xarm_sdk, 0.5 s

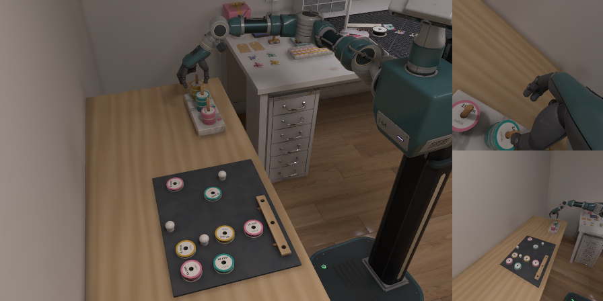R 498 -599 166, 0 -1 -100, 100 -8 0, 63, tips 15 8 124, 24 85 125, 6 86 125, -10 41 63, -21 39 58. Base. Camera 825 700 948, -25 -72 -64, -94 34 -3
arm.set_servo_cartesian([498.3, -599.4, 166.2, 180.0, 0.4, 85.6])
arm.set_gripper_position(555)
arm.move_thumb(14.7, 7.6, 124.3)
arm.move_index(23.8, 85.0, 125.3)
arm.move_middle(6.2, 85.6, 125.1)
arm.move_ring(-10.0, 40.6, 63.3)
arm.move_little(-21.2, 38.8, 57.9)
base.move(0.0, 0.0, 0.0)

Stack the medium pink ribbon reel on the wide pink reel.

arm.set_servo_cartesian([539.7, -473.1, 165.6, 180.0, 0.1, 85.7])
arm.set_gripper_position(554)
arm.move_thumb(14.8, 7.3, 124.3)
arm.move_index(23.8, 85.0, 125.2)
arm.move_middle(6.1, 85.9, 125.2)
arm.move_ring(-10.0, 40.6, 65.2)
arm.move_little(-21.1, 38.8, 59.3)
base.move(0.0, -0.2, 0.0)
